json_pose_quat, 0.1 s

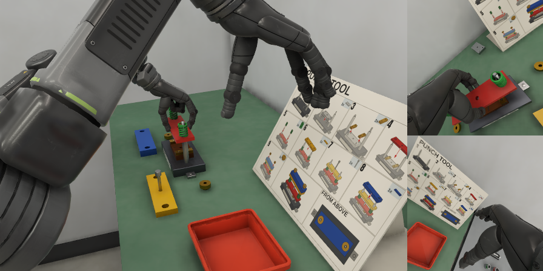R 614 -248 328, 0 0 -100, 100 0 0, 96, tips 15 -12 123, 21 106 124, 4 106 125, -13 107 122, -28 104 102. L 574 274 107, 0 0 -100, -100 0 0, 43, tips 15 -18 125, 24 -76 125, 6 -76 125, -9 -40 59, -21 -40 54. Base. Camera 423 -657 483, 21 89 -40, 96 -26 -7
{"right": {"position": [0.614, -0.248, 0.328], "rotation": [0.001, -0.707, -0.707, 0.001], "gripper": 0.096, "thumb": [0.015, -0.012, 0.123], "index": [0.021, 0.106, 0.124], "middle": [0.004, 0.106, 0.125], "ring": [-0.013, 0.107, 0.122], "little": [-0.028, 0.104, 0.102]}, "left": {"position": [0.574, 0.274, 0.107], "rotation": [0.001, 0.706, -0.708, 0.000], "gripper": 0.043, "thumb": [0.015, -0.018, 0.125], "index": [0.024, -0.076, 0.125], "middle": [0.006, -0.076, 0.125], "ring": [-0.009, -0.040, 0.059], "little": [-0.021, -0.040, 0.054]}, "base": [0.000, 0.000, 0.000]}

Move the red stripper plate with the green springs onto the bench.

{"right": {"rotation": [0.002, -0.707, -0.707, 0.001]}, "left": {"position": [0.574, 0.274, 0.142], "gripper": 0.029, "thumb": [0.020, -0.064, 0.106], "index": [0.021, -0.051, 0.118], "middle": [0.006, -0.052, 0.116], "ring": [-0.010, -0.041, 0.057], "little": [-0.021, -0.041, 0.052]}}
